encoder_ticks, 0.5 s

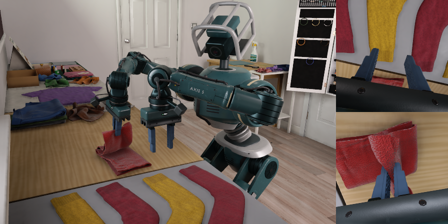R joints 112 5 -108 67 110 -95 54, 515 -34 915, 0 -21 -98, 7 -98 21, 8. L joints 109 47 -90 87 102 -105 -51, 491 263 963, -1 2 -100, 100 -6 -1, 46. Torso joints 246. Base. Camera 915 991 1337, -50 -81 -30, -85 52 1
3328,2101,823,2813,3302,964,2662,8,3287,2577,1021,3041,3211,851,1463,46,246,0,0,2048

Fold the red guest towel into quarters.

3284,2011,806,2750,3277,964,2696,4,3286,2577,1021,3041,3211,851,1463,46,246,0,0,2048
